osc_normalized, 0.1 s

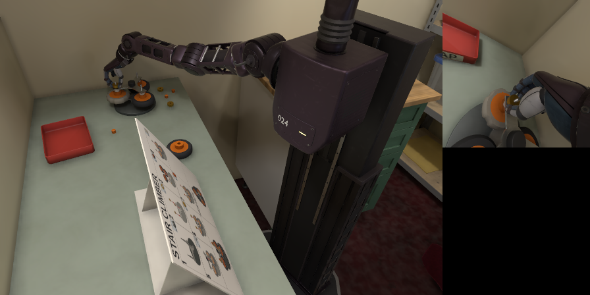R 267 -755 102, 0 1 -100, 65 -76 -1, 18, tips 15 25 104, 20 55 105, 4 56 105, -8 34 49, -18 33 45. Base. Camera 629 371 746, -47 -60 -65, -80 61 2

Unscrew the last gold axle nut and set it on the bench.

[0.005, 0.001, 0.000, 0.010, 0.002, 0.020, 0.90, 0.006, -0.056, 0.019, 0.006, 0.019, 0.007, -0.001, 0.031, 0.013, 0.001, -0.001, 0.007, -0.002, 0.000, 0.008, 0.000, 0.000, 0.000]
